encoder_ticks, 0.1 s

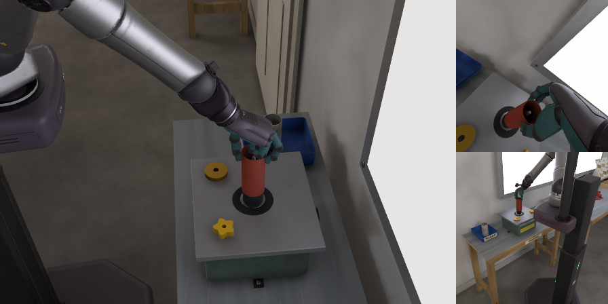R joints 53 50 41 113 55 -20 -82, 539 -133 293, 0 0 -100, 99 -17 0, 45, tips 16 16 125, 24 76 125, 6 75 125, -10 42 56, -22 42 51. Torso joints 874. Camera 338 -938 1098, 13 71 -69, 98 -19 -1
2648,2616,2514,3329,2671,1822,1114,45,16,16,125,24,76,125,6,75,125,-10,42,56,-22,42,51,874

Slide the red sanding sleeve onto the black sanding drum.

2666,2692,2536,3320,2591,1772,1142,31,16,28,122,23,70,124,6,69,124,-10,42,56,-22,41,51,874
